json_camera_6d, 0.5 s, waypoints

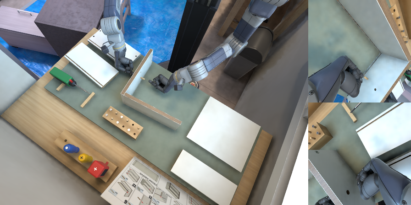R -102 -146 871, 73 58 38, -63 33 70, 0, tips 21 44 80, 18 48 124, 6 44 74, -10 41 67, -22 39 60. L -14 -103 847, -88 -32 35, -2 -71 -70, 0, tips 21 -44 80, 17 -49 125, 6 -44 75, -10 -40 66, -22 -39 60. Base. Camera 840, 7 -35 -93
{"right": {"position": [-0.102, -0.146, 0.871], "rotation": [-0.280, 0.745, -0.605, -0.629, 0.333, 0.702], "gripper": 0.000, "thumb": [0.021, 0.044, 0.080], "index": [0.018, 0.048, 0.124], "middle": [0.006, 0.044, 0.074], "ring": [-0.010, 0.041, 0.067], "little": [-0.022, 0.039, 0.060]}, "left": {"position": [-0.014, -0.103, 0.847], "rotation": [-0.474, 0.623, -0.622, -0.018, -0.713, -0.701], "gripper": 0.000, "thumb": [0.021, -0.044, 0.080], "index": [0.017, -0.049, 0.125], "middle": [0.006, -0.044, 0.075], "ring": [-0.010, -0.040, 0.066], "little": [-0.022, -0.039, 0.060]}, "base": [0.000, 0.000, 0.000]}

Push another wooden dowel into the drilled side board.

{"right": {"position": [-0.101, -0.146, 0.869], "rotation": [-0.273, 0.744, -0.609, -0.626, 0.344, 0.700], "gripper": 0.000, "thumb": [0.021, 0.044, 0.080], "index": [0.018, 0.047, 0.125], "middle": [0.006, 0.044, 0.074], "ring": [-0.010, 0.041, 0.067], "little": [-0.022, 0.039, 0.060]}, "left": {"position": [-0.019, -0.101, 0.863], "rotation": [-0.521, 0.602, -0.605, -0.093, -0.745, -0.661], "gripper": 0.000, "thumb": [0.021, -0.045, 0.080], "index": [0.017, -0.048, 0.125], "middle": [0.006, -0.044, 0.075], "ring": [-0.010, -0.040, 0.066], "little": [-0.022, -0.039, 0.060]}, "base": [0.000, 0.000, 0.000]}
